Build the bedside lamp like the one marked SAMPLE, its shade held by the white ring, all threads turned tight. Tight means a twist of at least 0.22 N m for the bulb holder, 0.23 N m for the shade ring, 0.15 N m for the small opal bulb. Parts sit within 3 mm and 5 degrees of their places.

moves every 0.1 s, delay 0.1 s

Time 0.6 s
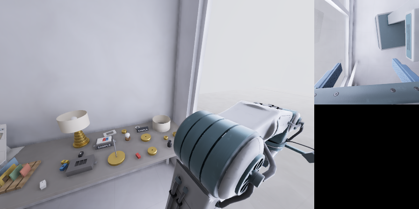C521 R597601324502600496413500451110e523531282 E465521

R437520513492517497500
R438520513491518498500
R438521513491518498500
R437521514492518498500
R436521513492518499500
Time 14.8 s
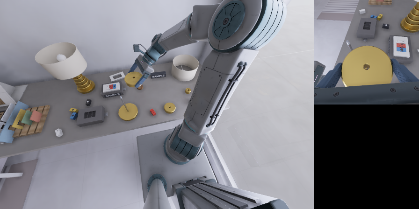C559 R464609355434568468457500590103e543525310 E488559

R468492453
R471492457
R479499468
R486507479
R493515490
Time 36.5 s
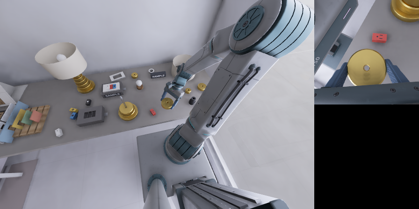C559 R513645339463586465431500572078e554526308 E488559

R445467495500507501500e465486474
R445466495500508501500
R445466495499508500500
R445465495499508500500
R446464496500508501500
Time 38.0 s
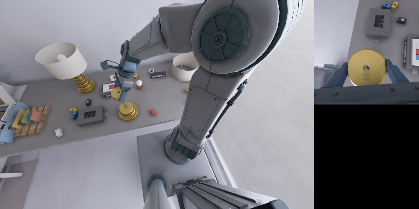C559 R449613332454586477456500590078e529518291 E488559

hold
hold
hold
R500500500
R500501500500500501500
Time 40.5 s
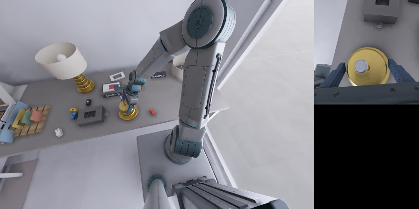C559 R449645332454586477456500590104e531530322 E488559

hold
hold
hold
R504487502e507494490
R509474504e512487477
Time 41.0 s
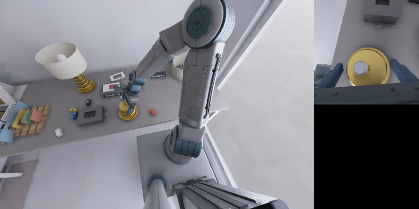C559 R449644332454586477456500590104e532529321 E488559

R516467507500502500500e513483467
R522470509500504500500e512484463
R534477514500509500500e513485460
R546485519500513500500
R555494523500517500500
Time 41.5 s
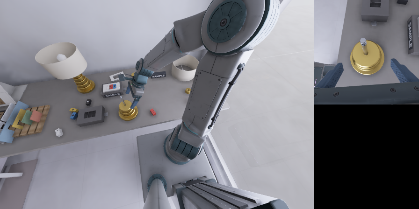C559 R463631339451586484467499594104e538521302 E488559

R558500524500518500500
R560503524499520500500
R561504524500520500500
R561505524500520500500
R561505525500520500488
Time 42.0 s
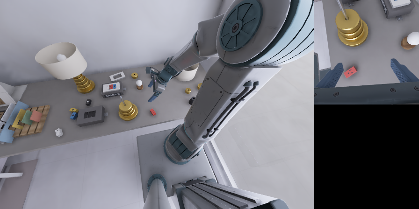C559 R491631350448585499497500600104e539519292 E488559

R561505525500521499500e517502499
R561504525500521499500
R562503525500522499500
R562503525500522500500
R562503525500522500500
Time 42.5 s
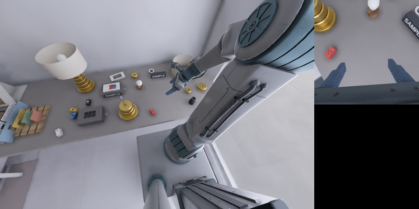C559 R523633363451585518535500594092e548520291 E488559

R562503524500521499500
R563502524500521499500e524508503
R563501524500522499500e525509504
R563501524500522500500
R563502524500522500500
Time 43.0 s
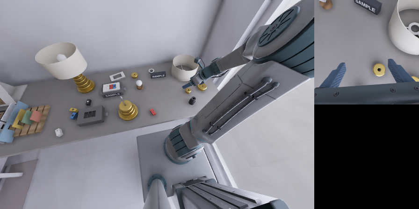C559 R558634377463585536570500571092e562524294 E488559

R562504524500522499500
R561506523500521499500
R552512519500518499500
R540518514500514500500
R524522509500509500500
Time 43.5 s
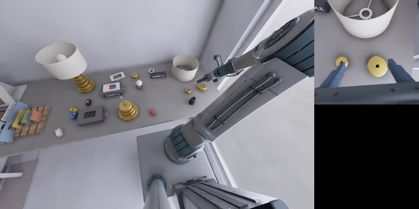C559 R584638387476586546589500546092e570529299 E488559

R511520505e517512506
R503513502500502499500
R501504500
hold
hold
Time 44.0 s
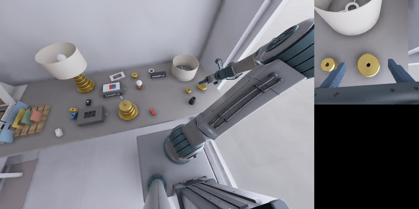C559 R589645389479586547592500540092e577534303 E488559

R500515502
R500529505
R499537506
R499533504
R498525502501500500500
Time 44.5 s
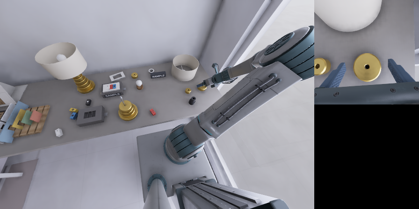C559 R589656391479586547591500540092e582539306 E488559

R500516501
R500508500
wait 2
R500500500500500500460
R500500500500500500460
R500500500500500500460
hold
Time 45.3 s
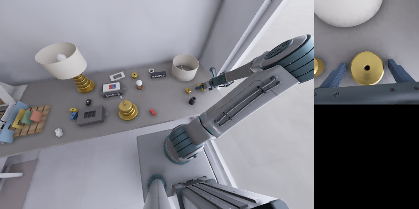C559 R589662391479585548591500540092e588544308 E488559

hold
R500499500500500500460
R500499500500500500490
R500500500500500500490
R500500500500500500490
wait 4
R499486499500499500500
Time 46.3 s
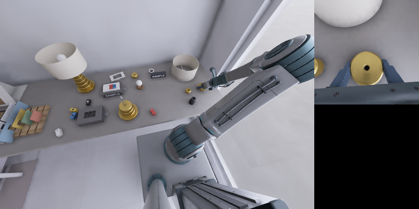C559 R589662391479585547591500540065e588544308 E488559

R496473498500498500500
R485465494500494500500
R471465489500489500500
R456468483500482500500e475477482
R444472478500477500500e475479482
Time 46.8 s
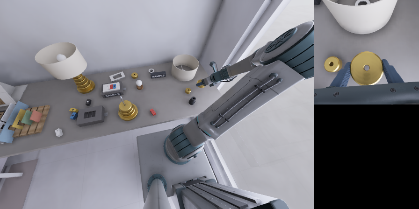C559 R578647387472586544584500554065e576533302 E488559

R438477476500475500500e475481484
R436479475500474500500e473483486
R435481474500474501500e472485488
R435481473500474501500e471486489
R436480474500474501500
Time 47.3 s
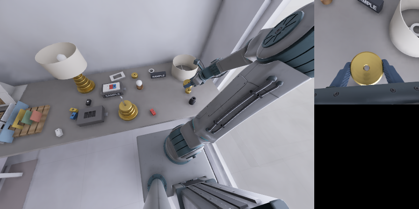C559 R546636373456586528552499585065e562525295 E488559

R437480474500474500500
R437480474499474500500
R436480474499474501500
R437479474500474501500
R438479474500474501500
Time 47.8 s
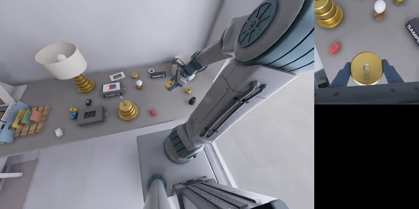C559 R517627361449586507514500599065e547520291 E488559

R438478474500474501500
R439478475500474501500
R440478475500474501500
R440477475500474501500
R440477475500474500500e503501508
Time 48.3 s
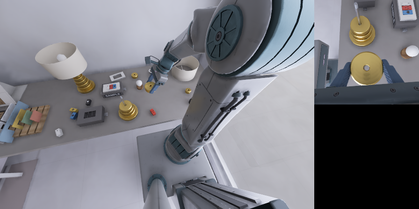C559 R486616347451586484468500595065e532517286 E488559

R440478475500474500500e514504520
R442481476500475501500e519507535
R444486477499476501500
R454496482500481501500
R466507487500486501500
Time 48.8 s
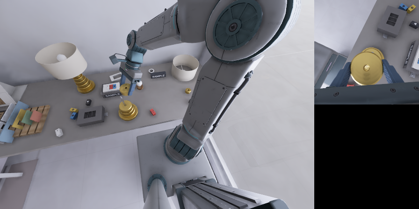C559 R454608333465586463428500570065e536521302 E488559

R481515492500492501500
R492519497
R498513499500499500500
R500505500
hold
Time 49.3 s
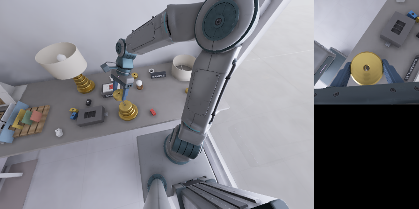C559 R449614331467586460423500564065e535525312 E488559

hold
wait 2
R500500500499500501500
R500501501498500502500
R501504501497500503500
R501505501497500503500
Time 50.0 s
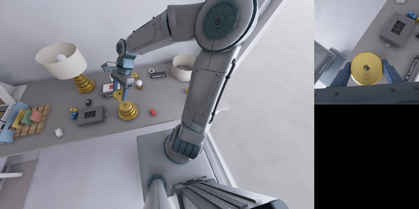C559 R449615331466585459423500564065e536526314 E488559

R501506501
R501508501
R502510501
R502512501
R501516501502500498500e497504507
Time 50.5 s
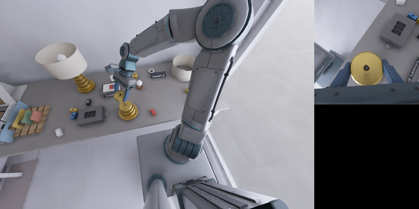C559 R449619332464583457423499564065e537528318 E488559

R500520500504500496500e493503506
R500527500504500496500e493506511
R500531500
R500530500
R500524500
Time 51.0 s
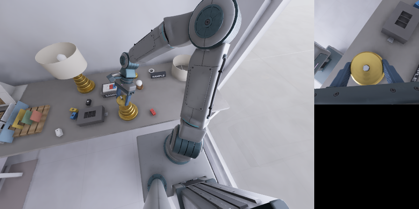C559 R449630331467586461423500564065e534531323 E488559

R500517500
R501511500
R501505500
R500502500500500500527
R500500500
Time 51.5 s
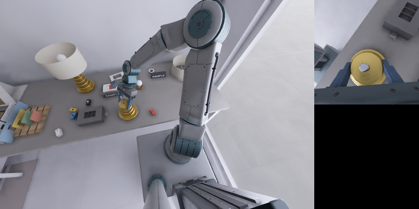C559 R449638331467586461423500564065e533534328 E488559

hold
hold
hold
hold
R503488503
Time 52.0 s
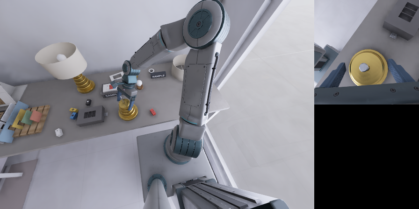C559 R449638331467586461423500564092e533534328 E488559

R506475507
R507467513500501500500
R507469519500503500500
R505479530500505500500e508499498
R503490541500508500500e506508512
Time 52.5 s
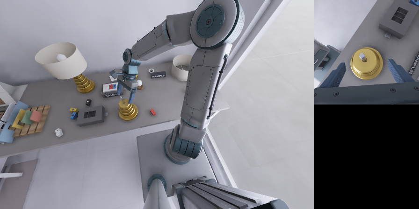C559 R452625340466586462426500567092e536530322 E488559

R501502554500511500500
R499510561500513500488
R499513564500514500500
R499513565500514500500
R499512566500514500500e497525530
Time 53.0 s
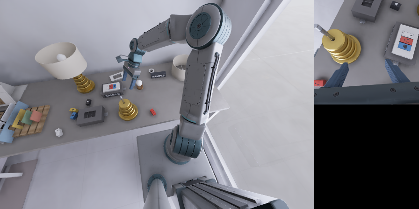C559 R452628370458586470442500582080e536539335 E488559

R499511566501514500500e496527530
R500509567501514500500
R500508566501514500500
R499508565501514500500
R500511562501514500500
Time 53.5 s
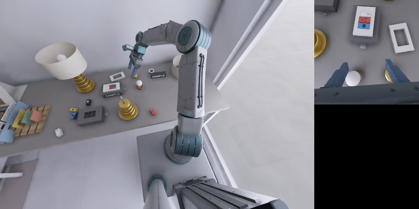C559 R451633400453586480461500592080e532551347 E488559

R500516550501511500500
R500522536500508500500
R499524521500505501500
R499522509e501516509
R500513503501501500500e503508504
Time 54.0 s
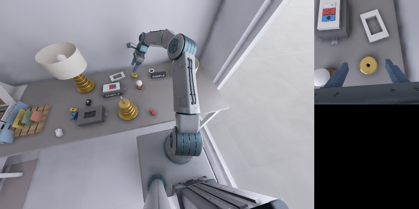C559 R451642420450585487475501597080e526565357 E488559

hold
hold
hold
R498510498
R496520497
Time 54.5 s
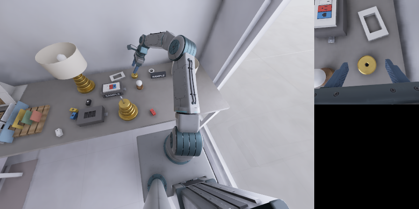C559 R451645421450586488476500597080e527567358 E488559

R495528497
R495529498
R497527499
R498522500
R500515500
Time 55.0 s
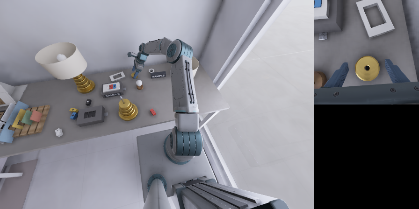C559 R449658419450586488476500597080e526573361 E488559

R500509500
R500505500
hold
hold
R500499499500500500460
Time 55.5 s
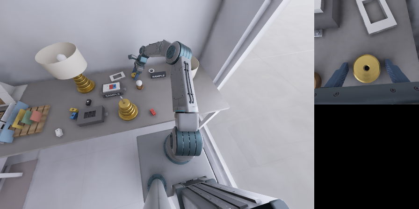C559 R449662420450586488476500597080e525575362 E488559

R500499499500500500460
R500500500500500500460
R500500500500500500490
R500500500500500500490
R500500500500500500490
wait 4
R500487499
R500474497500499500500
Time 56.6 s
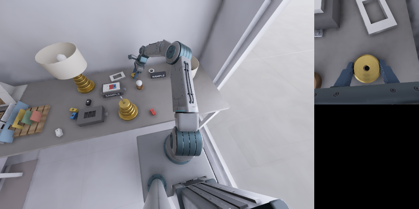C559 R449662419450586488476500597055e525574361 E488559

R500464490500498500500
R500462480500496500500e509472486
R500463465500493500500
R500465452500490500500
R499469444500488500500
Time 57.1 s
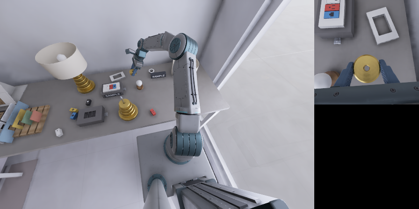C559 R449646411451586485471500596055e528563355 E488559

R500471442499488500500
R500472442499488500500e511468473
R500471442499488500500e510470471
R500470442500487500500e508471469
R500469442499488500500e506472467
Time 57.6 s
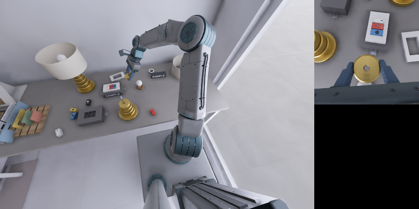C559 R449631382455586476452499588055e533545341 E488559

R499469443499488500500e505473466
R499469443499488500500e503474464
R500468444500488500500e502475462
R500468445499488500500
R500473449499489501500
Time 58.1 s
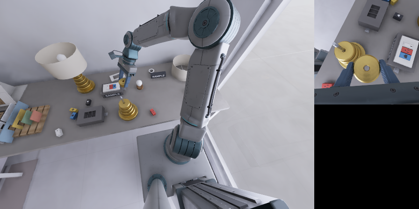C559 R449614350462586467433500574055e536528318 E488559

R499481455499490501500
R500494465499493500500
R500506477500495500500
R500515488
R500518495
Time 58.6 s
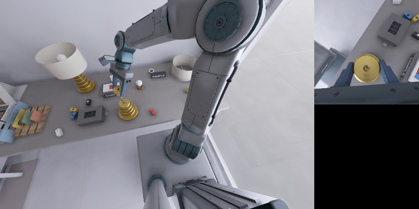C559 R449610332467586461424500565055e535523309 E488559

R500512498
hold
R500500500500500500500
hold
hold
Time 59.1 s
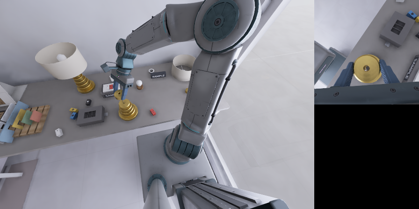C559 R449614331467586461424500565055e534524311 E488559

R500501501499500501500
R500502501498500502500
R500504501497500502500
R501505500497500502500
R501507500
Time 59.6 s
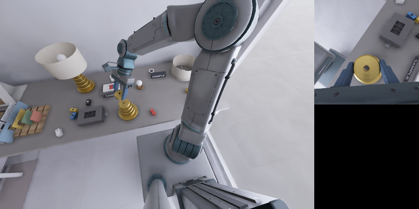C559 R449615331465584458424500565055e536526314 E488559

R501508501499500501500
R501510501e503505510
R501511501
R501516501503500498500
R500521500505500496500
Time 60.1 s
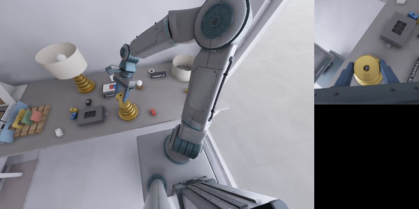C559 R449620331464583457424500565055e537528318 E488559

R500524500
R500523500
R500518500
R501512500
R501506500
